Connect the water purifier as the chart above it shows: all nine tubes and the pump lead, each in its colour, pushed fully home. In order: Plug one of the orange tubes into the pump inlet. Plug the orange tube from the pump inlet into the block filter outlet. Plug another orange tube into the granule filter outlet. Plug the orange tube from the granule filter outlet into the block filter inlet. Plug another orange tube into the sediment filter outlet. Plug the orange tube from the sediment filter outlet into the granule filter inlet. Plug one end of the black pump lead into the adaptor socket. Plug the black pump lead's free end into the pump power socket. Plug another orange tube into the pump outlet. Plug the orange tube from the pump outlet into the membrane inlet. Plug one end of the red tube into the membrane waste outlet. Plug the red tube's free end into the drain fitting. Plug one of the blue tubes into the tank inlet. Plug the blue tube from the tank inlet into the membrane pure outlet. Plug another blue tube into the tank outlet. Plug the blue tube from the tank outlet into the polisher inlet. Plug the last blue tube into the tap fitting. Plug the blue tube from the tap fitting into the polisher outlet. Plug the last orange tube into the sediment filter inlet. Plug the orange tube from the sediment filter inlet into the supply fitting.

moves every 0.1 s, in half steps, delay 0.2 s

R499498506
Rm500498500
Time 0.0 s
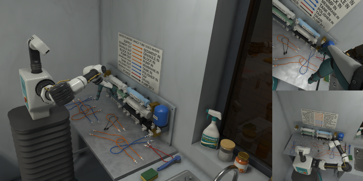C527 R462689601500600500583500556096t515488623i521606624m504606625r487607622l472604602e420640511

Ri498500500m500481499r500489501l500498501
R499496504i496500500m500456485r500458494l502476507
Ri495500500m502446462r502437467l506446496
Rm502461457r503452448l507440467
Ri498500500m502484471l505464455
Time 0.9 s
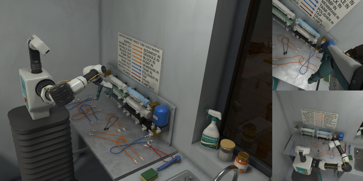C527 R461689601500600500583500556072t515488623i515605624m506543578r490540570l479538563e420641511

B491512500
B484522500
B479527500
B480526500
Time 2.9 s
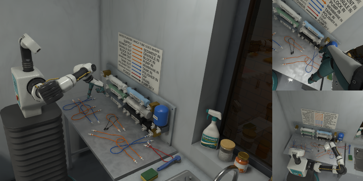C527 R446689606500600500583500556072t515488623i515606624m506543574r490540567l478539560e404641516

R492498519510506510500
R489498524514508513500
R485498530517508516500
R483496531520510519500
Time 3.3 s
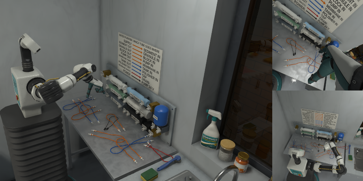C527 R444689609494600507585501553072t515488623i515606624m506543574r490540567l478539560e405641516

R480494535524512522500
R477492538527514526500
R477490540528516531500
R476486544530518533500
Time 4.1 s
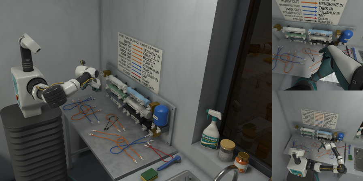C527 R434685625462579547590521537072t515488623i515606624m506543574r490540567l478539560e410647517

R485464542536526559500
R489458541535528565500
R494454538536530571500
R501450535536530579500
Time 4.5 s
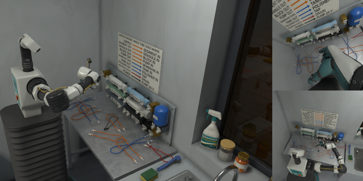C527 R429676635447539576580553529072t515488623i515606624m506543574r490540567l478539560e413655516

R510450529535528585500
R520450523533528593500
R525452516531524601500
R531460509531520603500
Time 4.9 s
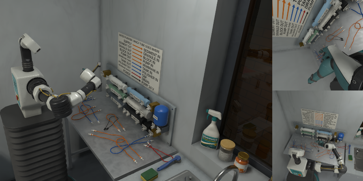C527 R431665641455492589548582531072t515488623i515606624m506543574r490540567l478539560e416665516

R536468502527514600500
R539476498525510600500
R540484494523504599500
R541490491526500598500
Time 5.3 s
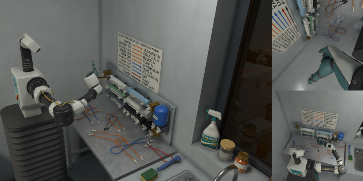C527 R440656641491452587485587547072t515488623i515606624m506543574r490540567l478539560e418677517

R544496487526496598500
R544504485526492596500
R547512484527488594500
R547520484529486594500
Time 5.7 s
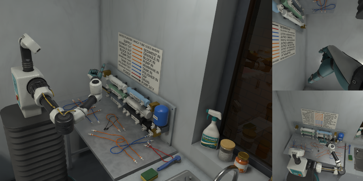C527 R450655637530445578433546558072t515488623i515606624m506543574r490540567l478539560e416691518

R549528482531484595500
R549538482531484595500
R553550483530484597500
R554566485530484599500e472572516
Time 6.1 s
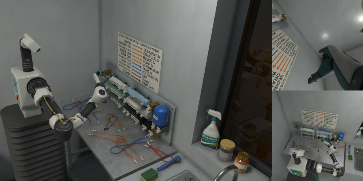C527 R462661632556460572418478552072t515488623i515606624m506543574r490540567l478539560e413704520

R558586488531484603500e466566517
R561616493527484610500
R559650503521484617500
R546662516511486609500
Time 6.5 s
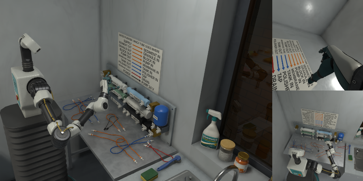C527 R474678628565492575454417531072t515488623i515606624m506543574r490540567l478539560e405720524

R525652526499490590500
R510632531489490571500
R502612529482492555500
R498594530480494545500
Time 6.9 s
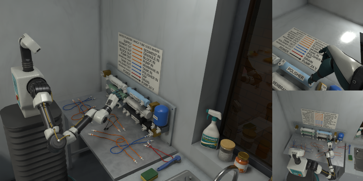C527 R482716633546536581527407525072t515488623i515606624m506543574r490540567l478539560e396734533

R494580529477496538500
R490568528475496531500
R490556527474498525500
R490546527474500523500
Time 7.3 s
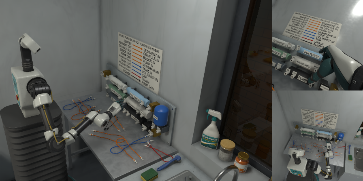C527 R480736638529559575551424540072t515488623i515606624m506543574r490540567l478539560e393743544

R491540523475500521500
R493534521475502519500
R494528519476504517500
R492522517476506515500
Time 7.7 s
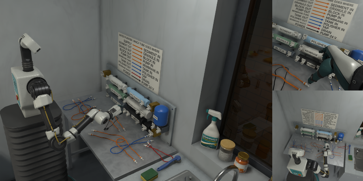C527 R478745642519574565561439551072t515488623i515606624m506543574r490540567l478539560e392749556

R491518512478506516500
R490514510480506516500
R490512508481506514500
R488510508481508514500
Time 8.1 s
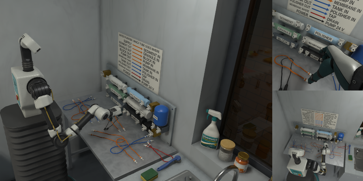C527 R476752645511586549570458557072t515488623i515606624m506543574r490540567l478539560e391752569

R488506508482508517500
R487504505484508515500
R485504503485508513500
R485502503485508513500
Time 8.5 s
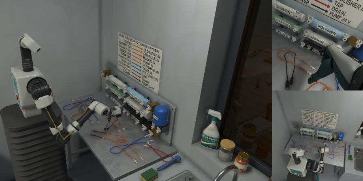C527 R474754646504592539577473558072t515488623i515606624m506543574r490540567l478539560e391753579

R485498503487508514500
R485498503489506512500
R483498502489506512500
R485496501490506510500
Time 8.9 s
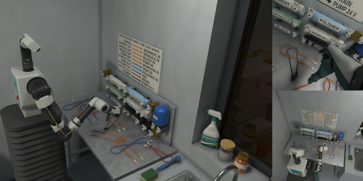C527 R471755645497596529582486555072t515488623i515606624m506543574r490540567l478539560e391753588

R487496501492504508500
R487496501494504507500
R489496502494504507500
R491494502
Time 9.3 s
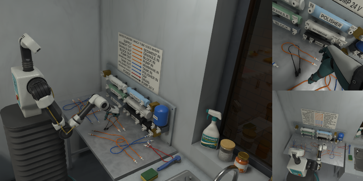C527 R468755645491597523585495552072t515488623i515606624m506543574r490540567l478539560e391752593

R492496500497502503500
hold
hold
hold
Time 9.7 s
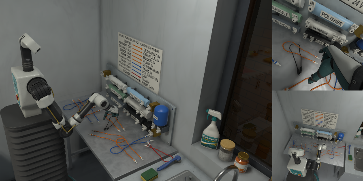C527 R466755645488597521586500550072t515488623i515606624m506543574r490540567l478539560e391752595

hold
hold
R495494503
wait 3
R507484497502498492500t500506502i500494502
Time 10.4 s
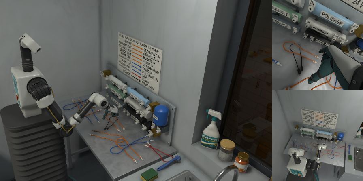C527 R466754646488597521586500551072t515488623i515606624m506543574r490540567l478539560e391752596

R518478492505496487500t500512502i500489502
R538504484503496488500t500511501i500488501
R556538477498498491500t500510499i500489497
R560558476495498497500t500508494i500490490
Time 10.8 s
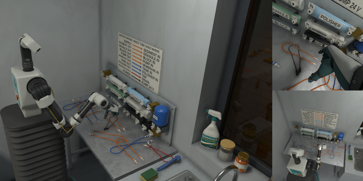C527 R469752644493597523585494552058t515497625i515596626m506543574r490540567l478539560e393751591

R556566477495500503500t500510488i501488482
R549566482499504506500t501511484i501490486
R540564484501504506500t501511488i501490493
R529554488501504506500t501513493i501490499
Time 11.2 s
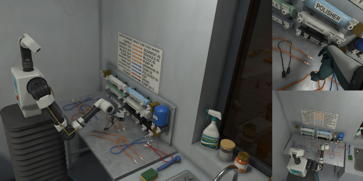C527 R482766639493598520585496553036t516510616i516579611m506543574r490540567l478539560e399750584

R516540493501504506500i501488500
R507524497t501510499i501492500
R500514500500502502500i501495500
Rt500505500i500497500
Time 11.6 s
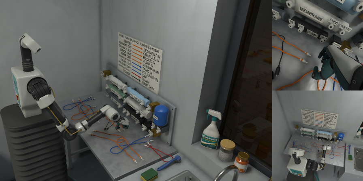C527 R488777637488597521586500551016t517524606i517566608m506543574r490540567l478539560e402748582

R498498500t500501500i500497499
R498496500t500504497i502489495m500500498r500501498l501500498
Rt500502500i500499500m500500501r500500499l501500500
R497498503t501505498i501496498m500501500r500500499l500500499
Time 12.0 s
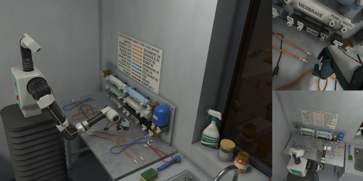C527 R488778637488597521586500550007t517530606i518562607m506543574r490540566l478539560e402748582

R491500514t500500501i499505502m500500501r500500501l500500501
R484502525
R478506536m500500501
R475508542
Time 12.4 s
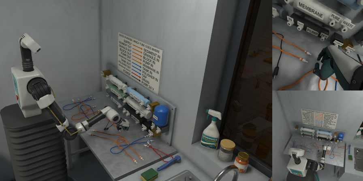C527 R487779639488597521586500550003t518534605i519559607m506543574r490540566l479539559e401749585

R474510545
R474514543
R475520542
R478528536
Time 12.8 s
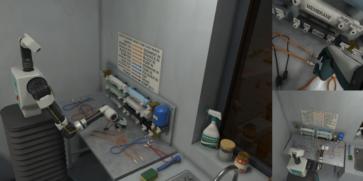C527 R482782648488597521586500550005t517533606i518562608m506544574r490540566l479539560e396750594

R487534522
R494536509
R498530502
R498520500
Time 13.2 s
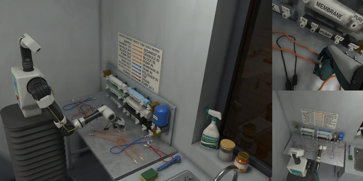C527 R479789654488597520586500550005t517533606i518562608m506544574r490540566l479539560e392751598

hold
hold
hold
hold
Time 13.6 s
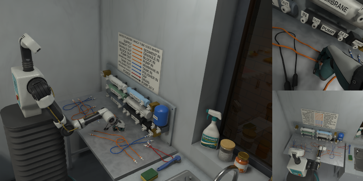C527 R479792653488597521586500550005t517533606i518562608m506544574r490540566l479539560e392751598

Rt500505500i500495500
hold
Ri501495500
Ri501495500
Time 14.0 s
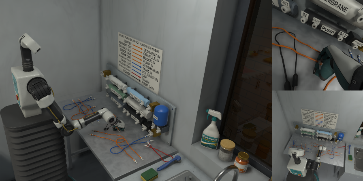C527 R479792653488597521586500550002t517535606i518559608m506544574r490540566l479539560e392751598

Rt500498499i500498499
Rt501502498i501495497m500500497r500500498l500500498
Rt501504498i501495497r500500497
Rm500500497r500500497l501500497
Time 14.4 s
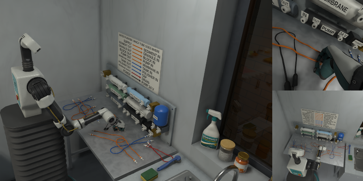C527 R479792653488597521586500550000t518535606i519556608m506544574r490540566l479539559e392751598

R498494502t500505498m500500497r500500497
R498488502i500495498m500500497r500500497l501501498
R498486502m500500497r500500497l500500498
Rt501505498i501494497m500500497r500500497l500500498
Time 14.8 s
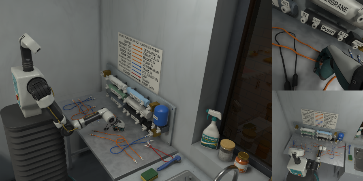C527 R479791654488597521586500550000t518536606i519555608m506544569r490540562l479540556e392751598

Rt500506498m500500497r500500497l500500498
Ri501494497m500500497l500501498
Rm500500497r499501498l500501498
Rt501507497i501493496m500501498
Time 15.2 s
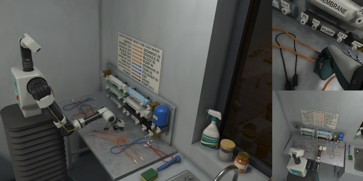C527 R479791654488597521586500550000t517537606i519555608m506544566r491540559l479540553e392751598

R495488495500506500500m500501498r500501499l500501499
R492472490500518500500r500501499l500501499
R484464478500528500500i502492496
R475462464500532500500t501508496r500501499
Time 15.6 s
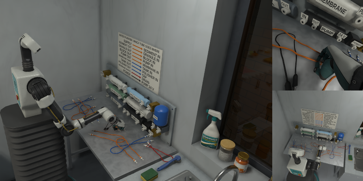C527 R479789652489597521589500545000t517537606i519555608m506545563r490541557l478542552e391751598

R469470452500532500500i502491495r500501499
R467478446498530500500t501510495i501490494r500502499
R467486444498528500500t501511494
R469492444500524500500i501490493
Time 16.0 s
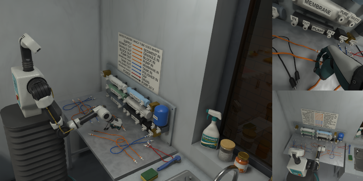C527 R473782643494597523597500523000t518537606i520554608m506545563r490543556l478542551e381754594

R469498444500522500500
R469502444500524500500
R469504444500524500500
R472508443500522500500
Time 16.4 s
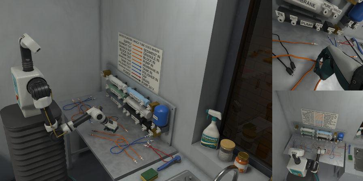C527 R468782632499597524600500507000t518537606i519554608m506545562r490543556l478542551e372757586

R475512443498516502500
R477518444498510502500
R480522449
R484524453
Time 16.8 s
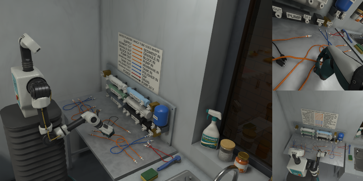C527 R462785618502597524600500492000t518537606i519554608m506545562r490543556l478542551e366757575

R488524463500500500500
R493518476
R497510487
R499504496
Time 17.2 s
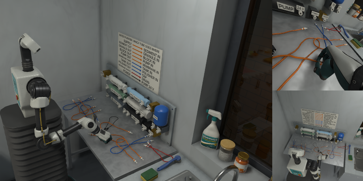C527 R459790610502597524600500492000t518537606i519554608m506545562r490543556l478542551e363755563

hold
hold
hold
hold
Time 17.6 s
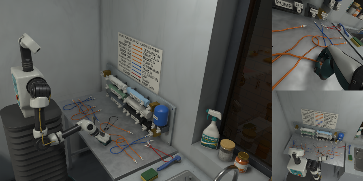C527 R459791609502597524600500492000t518537606i519554608m506545562r490543556l478542551e363755562

hold
R502496502
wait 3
Rt501510495i502491495m500500501r500499501
R500498502t501503498i501499498m500499505r500497503l501499503
